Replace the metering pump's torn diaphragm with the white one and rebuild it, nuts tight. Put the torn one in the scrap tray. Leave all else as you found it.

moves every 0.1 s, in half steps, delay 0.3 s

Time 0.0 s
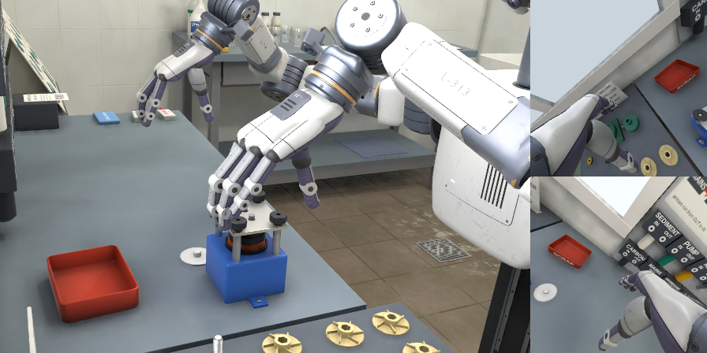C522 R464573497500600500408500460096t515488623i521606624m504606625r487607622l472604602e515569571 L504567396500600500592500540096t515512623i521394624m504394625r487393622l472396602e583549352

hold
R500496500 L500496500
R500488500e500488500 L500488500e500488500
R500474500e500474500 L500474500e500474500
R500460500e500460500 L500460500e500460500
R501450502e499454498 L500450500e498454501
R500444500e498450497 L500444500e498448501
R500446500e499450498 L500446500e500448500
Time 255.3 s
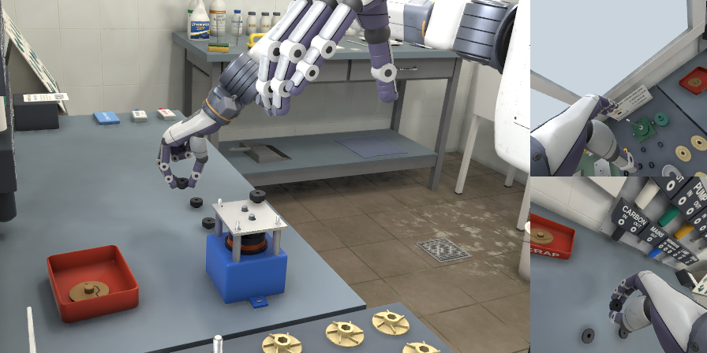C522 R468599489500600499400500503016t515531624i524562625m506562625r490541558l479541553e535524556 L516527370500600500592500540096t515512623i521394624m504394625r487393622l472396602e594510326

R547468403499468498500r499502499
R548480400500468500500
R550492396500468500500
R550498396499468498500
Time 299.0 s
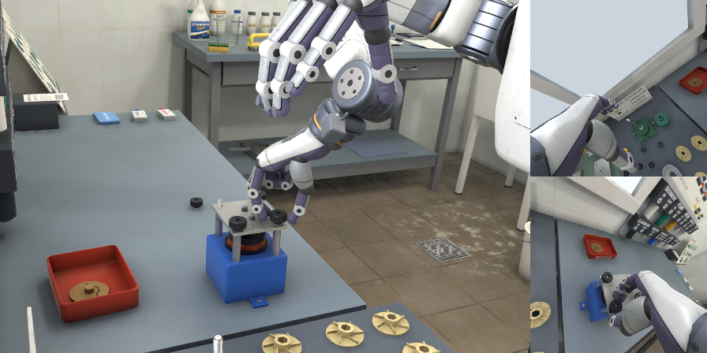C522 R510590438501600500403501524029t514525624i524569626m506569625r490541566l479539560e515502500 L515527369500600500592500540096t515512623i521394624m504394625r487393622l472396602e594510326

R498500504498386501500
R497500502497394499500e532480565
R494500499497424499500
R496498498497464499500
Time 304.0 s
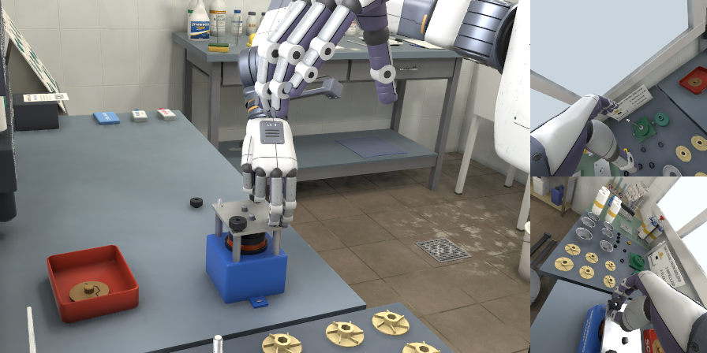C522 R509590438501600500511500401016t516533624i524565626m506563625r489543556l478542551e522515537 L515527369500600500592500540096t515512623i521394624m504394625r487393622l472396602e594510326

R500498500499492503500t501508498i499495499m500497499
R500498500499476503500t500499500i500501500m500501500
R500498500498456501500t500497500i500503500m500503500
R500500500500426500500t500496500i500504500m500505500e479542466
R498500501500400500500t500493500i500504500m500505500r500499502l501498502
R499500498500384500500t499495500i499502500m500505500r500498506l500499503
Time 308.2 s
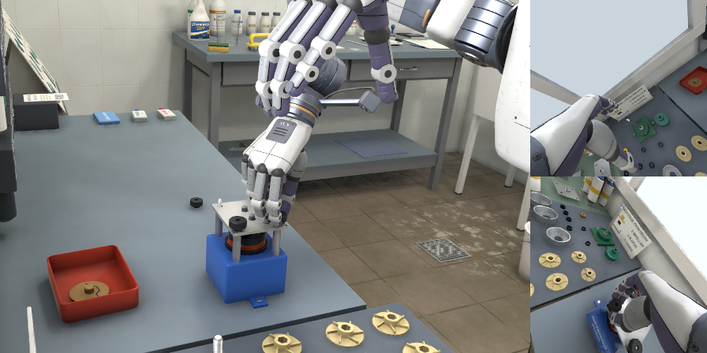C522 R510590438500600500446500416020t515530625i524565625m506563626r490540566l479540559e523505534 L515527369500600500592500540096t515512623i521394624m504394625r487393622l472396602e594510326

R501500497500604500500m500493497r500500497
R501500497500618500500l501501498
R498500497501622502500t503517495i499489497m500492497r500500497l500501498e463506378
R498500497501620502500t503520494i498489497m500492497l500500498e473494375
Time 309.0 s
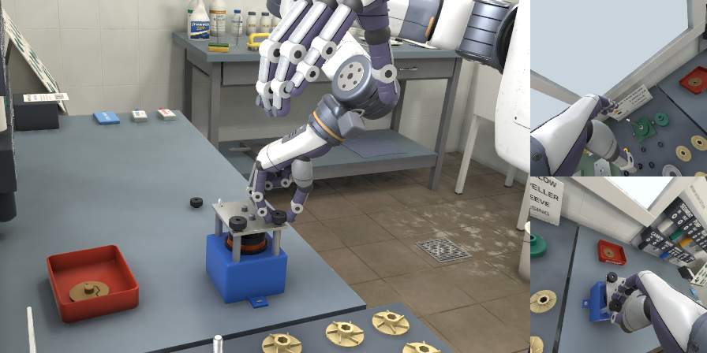C522 R510590438500600499402500522017t513530624i524562625m506562625r490540560l479540554e513515511 L516527369500600500592500540096t515512623i521394624m504394625r487393622l472396602e594510326

R494500499502622499500e508480434
R494500499500622500500
R493500500500622500500t506522492r500501499e495536486
R493500500500622500500
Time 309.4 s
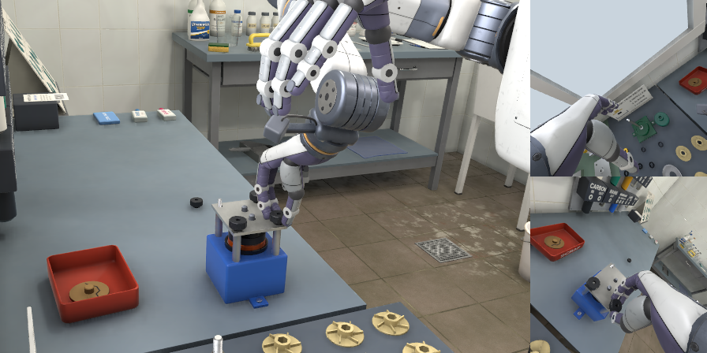C522 R510590438500600500450500586016t513531624i524562626m507562624r490542557l478541551e513510492 L516527369500600500592500540096t515512623i521394624m504394625r487393622l472396602e594510326

R493500500499620498500
R492500503497622499500
R492500503498622501500
R492500503498624501500
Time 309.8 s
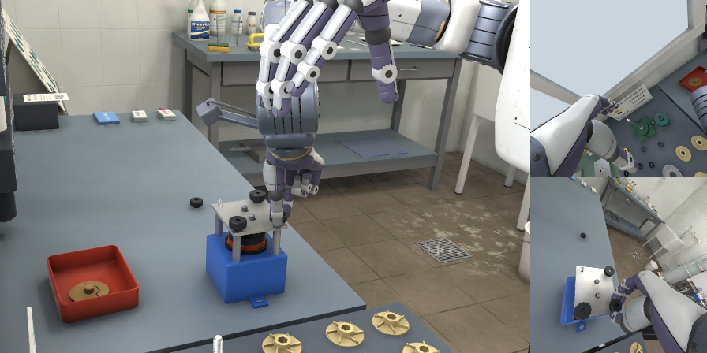C522 R510590438500600501531499595016t513531624i524562626m507562625r490542556l478542551e513515487 L516527369500600500592500540096t515512623i521394624m504394625r487393622l472396602e594510326

R493500504498622501500t507522493m499490496e498504572
R493500504497622499500e503500590
R495500506497622499500e509494598
R496502505497622499500e516496610
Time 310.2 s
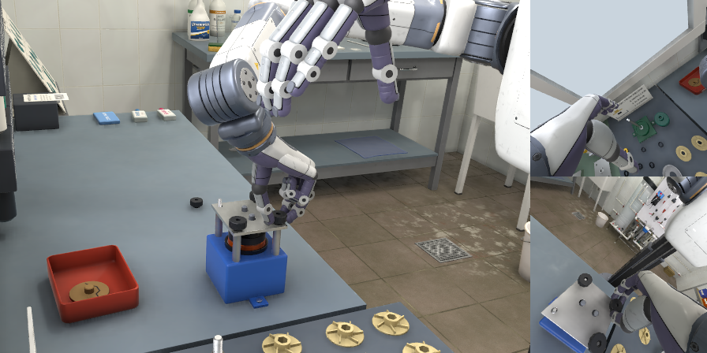C522 R510590438500600501591500542016t513531624i524562626m507562625r490542556l478542551e512520495 L516527369500600500592500540096t515512623i521394624m504394625r487393622l472396602e594510326

R496500505498622501500t508521492i497488495
R497500507498624501500
R499502506498620501500
R501500504498610501500
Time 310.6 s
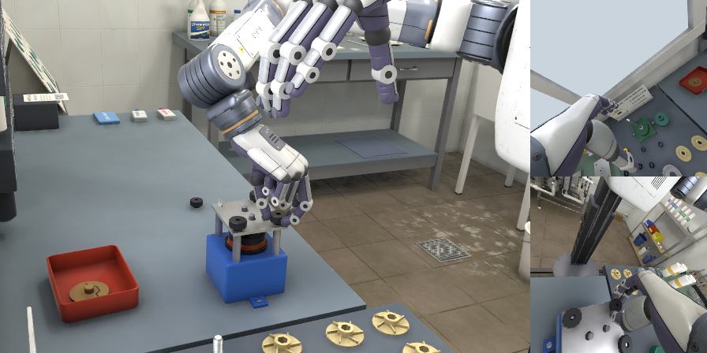C522 R510590438500600501592500461016t514532624i524563626m506562625r490542556l478542551e513519513 L516527369500600500592500540096t515512623i521394624m504394625r487393622l472396602e594510326

R501500504498598501500t504520493i498486496e531446549
R501500504498576501500
R501500502498542501500
hold
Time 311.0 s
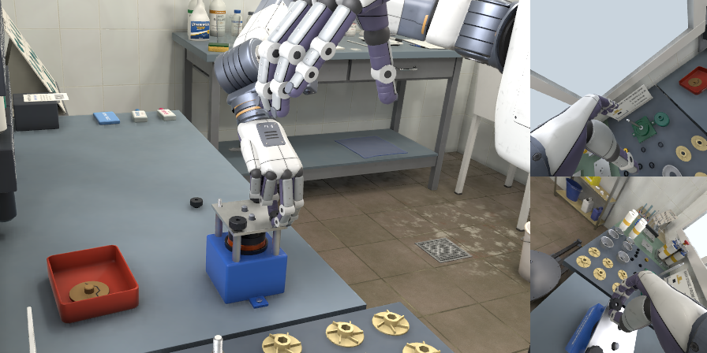C522 R509590438500600501537501407016t517532624i523564625m506562625r490542556l478542551e519515531 L515527369500600500592500540096t515512623i521394624m504394625r487393622l472396602e594510325

R499500503498502501500
Rt502520492
hold
R501500502500500500500
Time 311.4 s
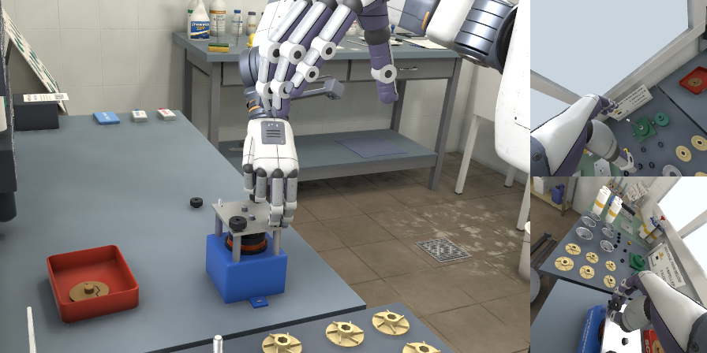C522 R510590438500600501511501401016t517532624i524564626m506562625r490542556l478542551e522508534 L515527369500600500592500540096t515512623i521394624m504394625r487393622l472396602e594510326

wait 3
R500500500500498500500t502518494i498487496m500492497
R498500501498492501500t501508498i499494499m500496499
R498500501498478501500t500499500i500501500m500501500
R498500501500458500500t500498500i500503500m500503500
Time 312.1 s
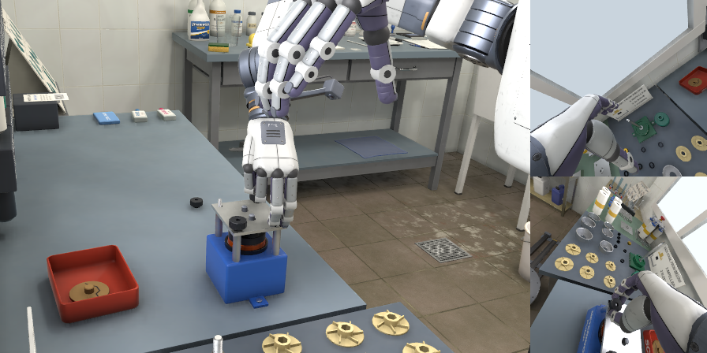C522 R510590438500600500511500401016t516532624i524564626m506562625r490542556l478542551e522508534 L515527369500600500592500540096t515512623i521394624m504394625r487393622l472396602e594510326

R498502501501428502500t500496500i500504500m500505500
R497502499501402502500i500503500
R499500498500388500500
R499498498499386498500
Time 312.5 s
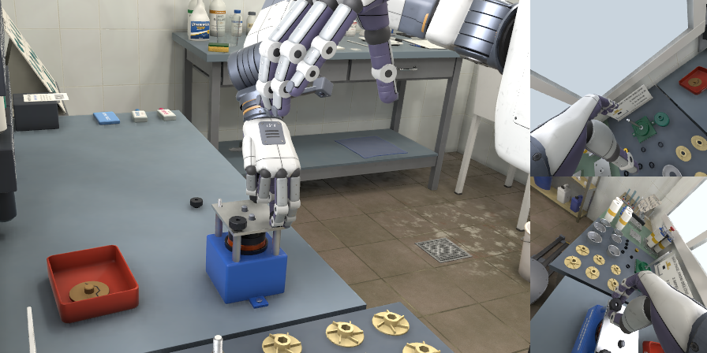C522 R510590438500600500531500405021t516530624i524567626m506565625r490542556l478542551e521512534 L516527369500600500592500540096t515512623i521394624m504394625r487393622l472396602e594510326

R499500498500386500500t500499500r500500503l500499503
R499500498500384500500t499498500m500501500r500499503
R499500498503386501500i500500499m501501500r500498507l501497504e485498396
R500500500503386501500l501499505
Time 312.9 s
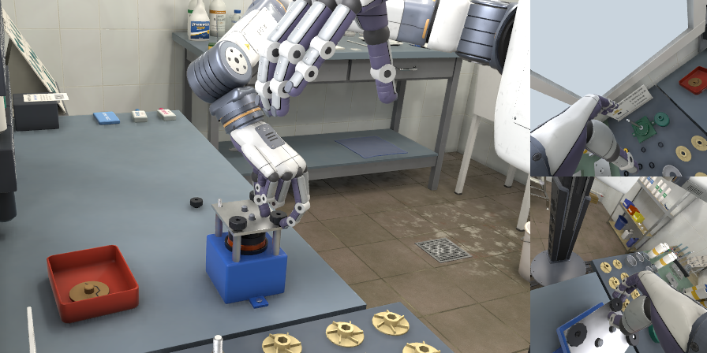C522 R509590438500600499589500454027t516527624i524569626m506567625r490542556l478542551e515519521 L515527369500600500592500540096t515512623i521394624m504394625r487393622l472396602e594510326

R500500500501386502500r500500504
R500500500501386502500r500500502
R497498499501386502500r500500502l500500502e506472438
R497498499501384502500e510452440
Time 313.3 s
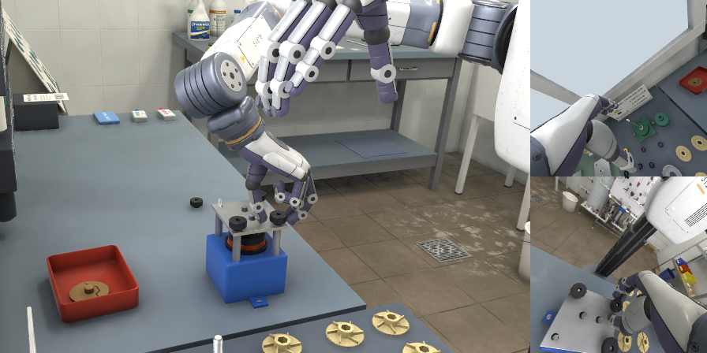C522 R510590438501600499595500530029t515525624i524569625m506568625r490540563l479539557e512521501 L515527369500600500592500540096t515512623i521394624m504394625r487393622l472396602e594510326

R500498500501386502500
R503500501501386502500r500500501
R501500502501388502500e507470496
R498500501500386500500
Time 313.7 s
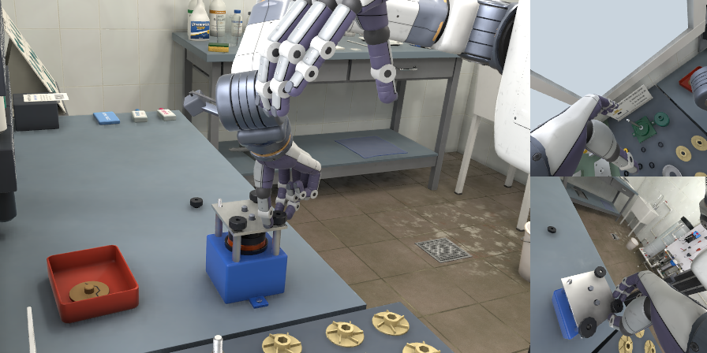C522 R509590438501600500544500590029t515525624i524569625m507568625r490541565l478539559e513516489 L515527369500600500592500540096t515512623i521394624m504394625r487393622l472396602e594510326

R500500500500388500500
R500500500500386500500
R503500501500386500500
R501500502500388500500
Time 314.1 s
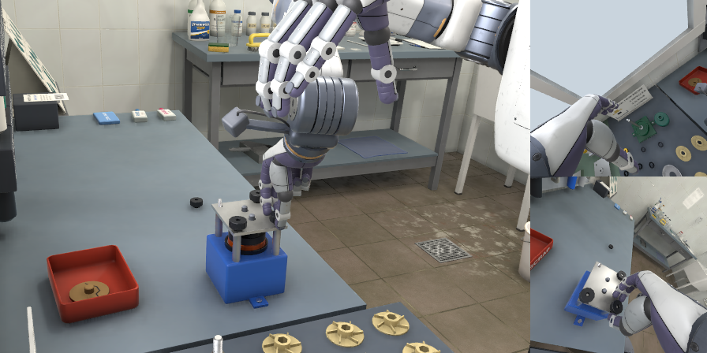C522 R509590438500600500467500595029t515525624i524569625m507568625r490541566l478539559e514509487 L515527369500600500592500540096t515512623i521394624m504394625r487393622l472396602e594510326

R501500502500388500500
R499500503500388500500
R501500502500386500500
R500500500499388498500e516524627
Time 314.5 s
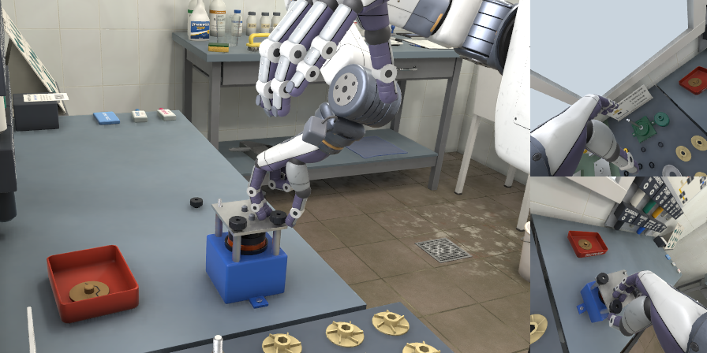C522 R510590438500600500410500543029t515525624i524569625m507568625r490541566l478539559e515504496 L516527369500600500592500540096t515512623i521394624m504394625r487393622l472396602e594510326

R500500500499386498500e523538634
R497500502498394501500
R497498502497430502500
hold
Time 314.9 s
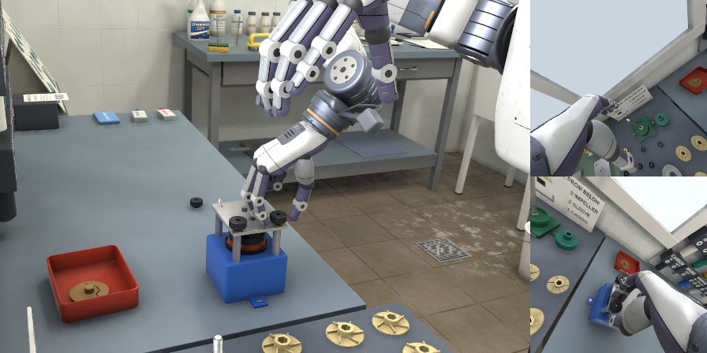C522 R510590438501600501406501466029t515525624i524569625m507568625r490541566l478539559e517504517 L516527369500600500592500540096t515512623i521394624m504394625r487393622l472396602e594510326

hold
hold
hold
R498500501500500500500
